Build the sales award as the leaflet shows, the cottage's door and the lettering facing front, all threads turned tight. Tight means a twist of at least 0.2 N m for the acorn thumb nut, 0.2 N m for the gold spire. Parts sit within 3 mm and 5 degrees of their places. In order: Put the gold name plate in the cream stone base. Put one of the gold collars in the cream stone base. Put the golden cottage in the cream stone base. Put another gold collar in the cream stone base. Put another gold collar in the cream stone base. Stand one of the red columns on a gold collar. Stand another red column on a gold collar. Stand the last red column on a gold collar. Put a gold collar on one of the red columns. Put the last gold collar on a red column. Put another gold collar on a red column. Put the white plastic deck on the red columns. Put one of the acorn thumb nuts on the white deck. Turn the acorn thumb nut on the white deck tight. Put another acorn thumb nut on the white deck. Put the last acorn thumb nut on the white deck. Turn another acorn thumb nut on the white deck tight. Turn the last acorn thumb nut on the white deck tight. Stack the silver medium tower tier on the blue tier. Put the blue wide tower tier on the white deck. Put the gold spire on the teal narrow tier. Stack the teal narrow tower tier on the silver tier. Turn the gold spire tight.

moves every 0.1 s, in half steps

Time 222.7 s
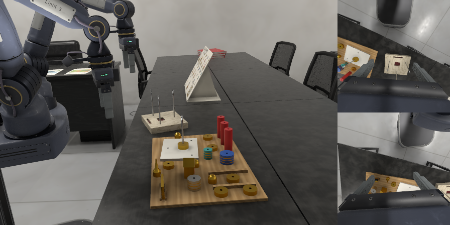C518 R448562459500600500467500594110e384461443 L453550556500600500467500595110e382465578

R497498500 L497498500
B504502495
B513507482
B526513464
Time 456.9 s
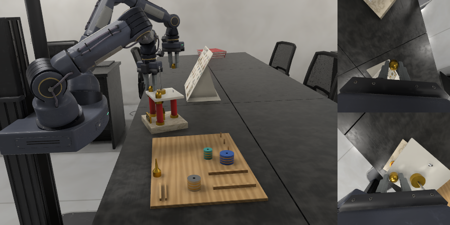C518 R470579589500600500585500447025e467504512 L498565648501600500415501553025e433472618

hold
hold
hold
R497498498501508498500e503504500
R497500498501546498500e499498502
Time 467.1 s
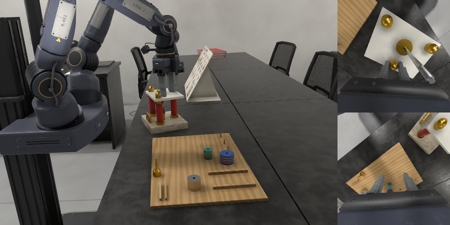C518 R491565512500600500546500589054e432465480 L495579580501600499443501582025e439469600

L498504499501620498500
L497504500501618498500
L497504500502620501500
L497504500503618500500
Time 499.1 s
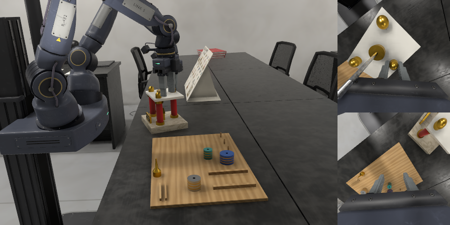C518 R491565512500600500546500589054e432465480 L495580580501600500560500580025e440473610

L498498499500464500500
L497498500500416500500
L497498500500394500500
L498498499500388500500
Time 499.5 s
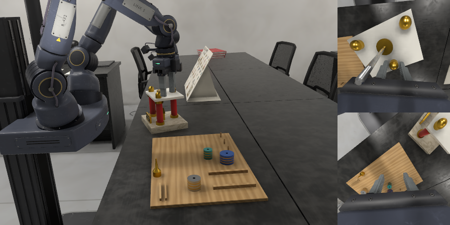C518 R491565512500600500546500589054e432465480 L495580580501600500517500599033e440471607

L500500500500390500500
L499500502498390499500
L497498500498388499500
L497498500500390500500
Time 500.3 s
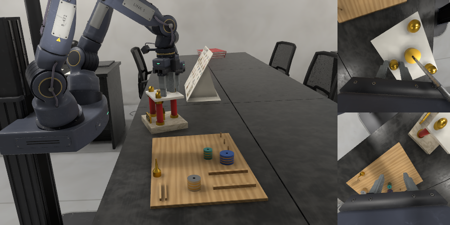C518 R491565512500600500546500589054e432465480 L495580580501600499404501527032e438468596

L497498500500536500500
L498500499500582500500
L498500499500608500500e506512536
L498500499501612498494
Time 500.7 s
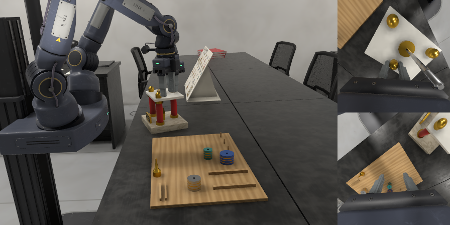C518 R491565512500600500546500589054e432465480 L495580580501600499433501574025e439469600

L498500499501612498500
L498500499501610498500
L498500499500610500500
L498500499502612501500
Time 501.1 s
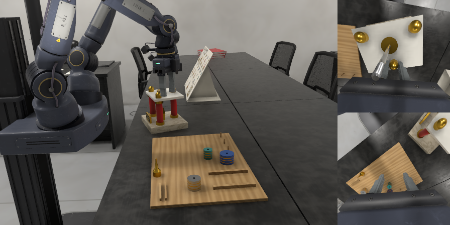C518 R491565512500600500546500589054e432465480 L495580580501600499495501600026e440471606

L500500500501612498500
L498500499501606498510
L497500500500570500508
L497498500500524500500
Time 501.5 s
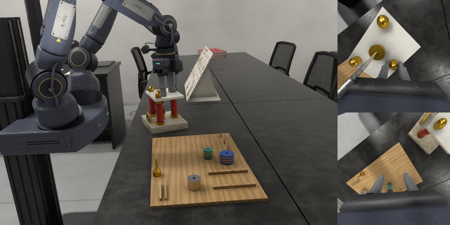C518 R491565512500600500546500589054e432465480 L495580580501600499559500581026e440473610

L497498500500466500500
L498498499500418500500
L498498499500392500500
L498498499500390500500
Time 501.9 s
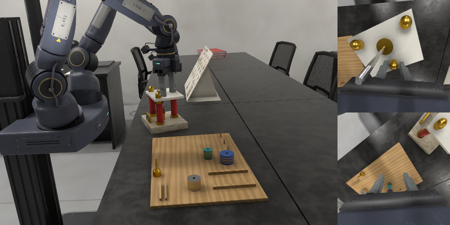C518 R491565512500600500546500589054e432465480 L495580580501600500516500599034e440472607

L497500500500392500500
L498500499500390500500
L498498499498390499500
L500498500498390499500
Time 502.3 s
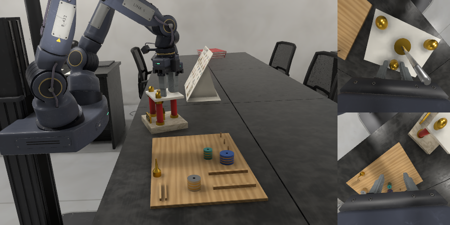C518 R491565512500600500546500589054e432465480 L495580580501600500443501582034e439470601

L497498500500390500500
L498498499499396502500e501496478
L498498499500432500500
hold
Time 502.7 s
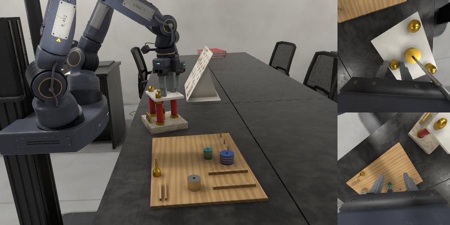C518 R491565512500600500546500589054e432465480 L495580580501600500404501527034e439469597

L497500500500496500500
L497500500498500499467
hold
L498498499
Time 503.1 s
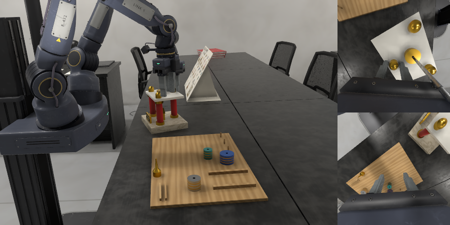C518 R491565512500600500546500589054e432465480 L495580580501600499404501526033e438469597

hold
hold
hold
L498498499500508500500
L498500499500544500500
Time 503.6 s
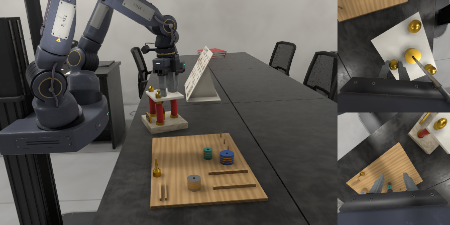C518 R491565512500600500546500589054e432465480 L495580580501600499404501528024e438469597

L498500499503584500500
L499502502501608498500
L499504502500614500500
L500502500500614500500
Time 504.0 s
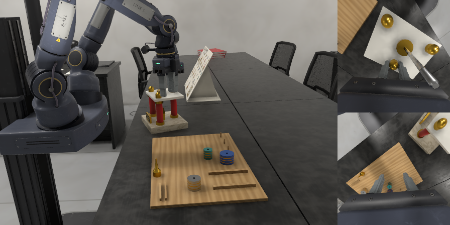C518 R491565512500600500546500589054e432465480 L495580580501600500441501581026e439470602

L498502499501614498500
L498502499501612498500
L497502500500614500500
L497502500500614500500
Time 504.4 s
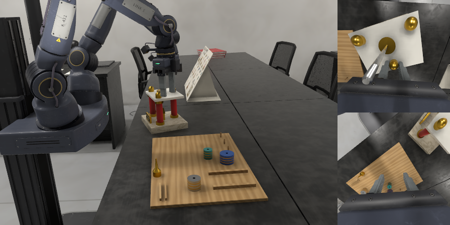C518 R491565512500600500546500589054e432465480 L495580580501600500515500599026e440472607

L497500500500604500500
L497500500500568500500
hold
hold
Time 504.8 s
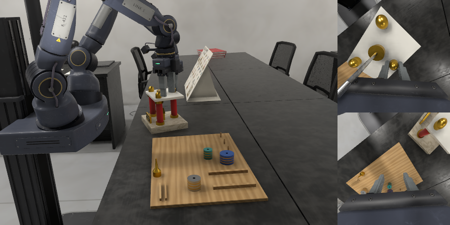C518 R491565512500600500546500589054e432465480 L495580580501600499560500580025e441473610

hold
L497500500500502500510
hold
hold
hold
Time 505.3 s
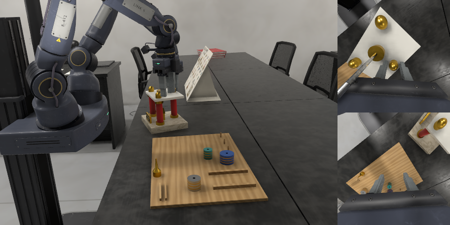C518 R491565512500600500546500589054e432465480 L495580580500600499560500580035e441473611

hold
hold
L498498499501484498500
L498498499500454500500
L498498499500432500500
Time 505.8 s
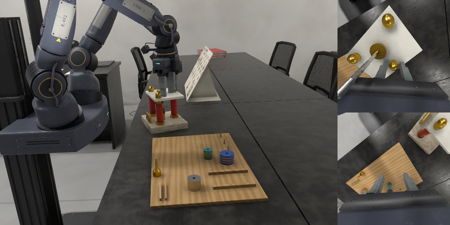C518 R491565512500600500546500589054e432465480 L495580580501600499543500590035e441473609

L500498500500422500500
L498488499500438500500
L497468500500468500500
L498446496499488502527
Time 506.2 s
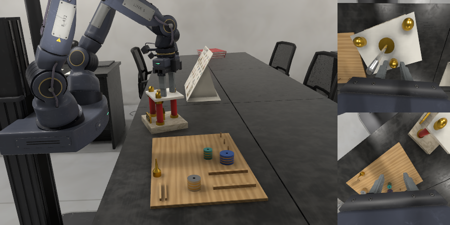C518 R491565512500600500546500589054e432465480 L495576580501600500509500600035e439471607

L501432491496488505500
L505442484496480509500
L506468477495472514500
L507490473494468515500
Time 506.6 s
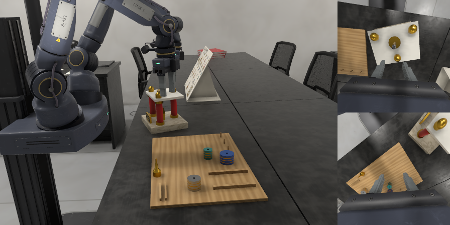C518 R491565512500600500546500589054e432465480 L497567577494600496493503600056e437469606

L509496474494466515500
L509496474494466515500
L508496471494466515500
L508496471494466515500
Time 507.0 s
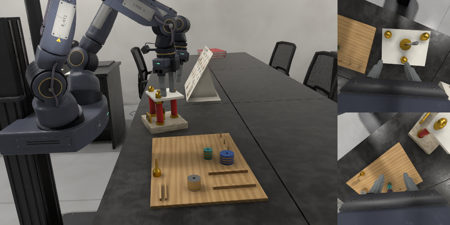C518 R491565512500600500546500589054e432465480 L499566571484598489468506595062e442472603

L510494473494466515500
L509494474492466514500
L510496473492466514500
L509496474494466515500
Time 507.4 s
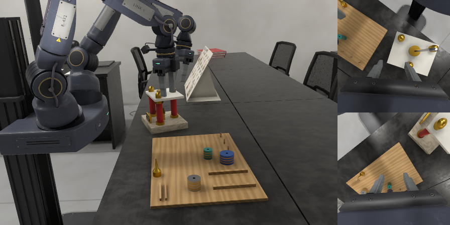C518 R491565512500600500546500589054e432465480 L501566566478595480446505584062e447475602

L510496473494466515500
L510494473494466515500
L510494473492466514500
L508494476493470513500
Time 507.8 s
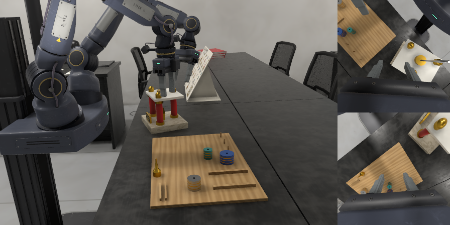C518 R491565512500600500546500589054e432465480 L504565560474592469427502568062e451478600

L507496480496476509500
L504498488498486506500
hold
hold
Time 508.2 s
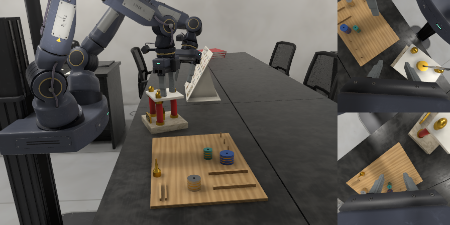C518 R491565512500600500546500589054e432465480 L505564558473590466421500561062e452479599

hold
B500496500
B500484500
B500467501
B500452502
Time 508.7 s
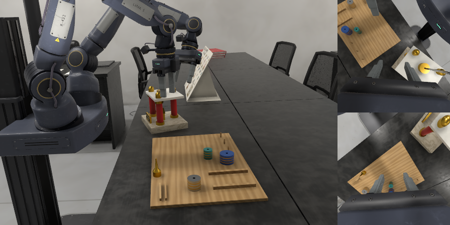C518 R491565507500600500546500589054e432465474 L505565553473590465421500561062e452479593

B500446502
L498498499 B500445501
B500453501
B500468501
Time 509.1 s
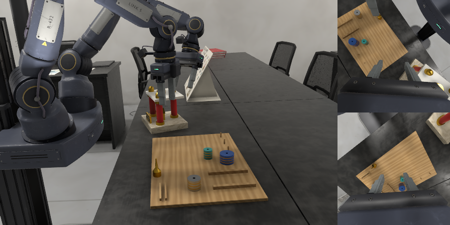C518 R491565484500600501546499589054e432465453 L504564530473590466421500561062e452479572

B500484501
hold
hold
hold
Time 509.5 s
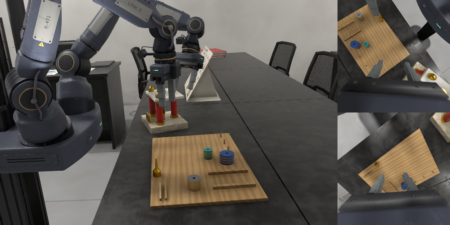C518 R491565481500600500546500589054e432465449 L504564528473590466421500561062e451479568

hold
hold
hold
hold
